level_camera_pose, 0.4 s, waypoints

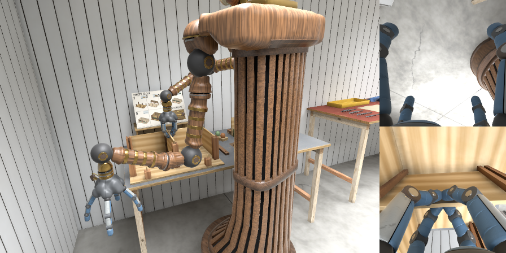R -176 495 1412, 0 100 -2, -50 -2 -86, 8, tips 0 -14 177, 11 -3 176, -2 13 177, -14 3 177. L -370 605 761, 0 100 0, -20 0 98, 195, tips 0 110 179, 110 0 179, 0 -110 179, -110 0 179. Base. Camera 683, -2 30 96, 100 7 0
R456624603500600498450498414008t500500500i500500500m500500500r500500500 L407651440500600500480500598195t500500500i500500500m500500500r500500500 B500500500

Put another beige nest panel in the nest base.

R456626603500600498450498414000t493530477i467523472m520460464r537478467
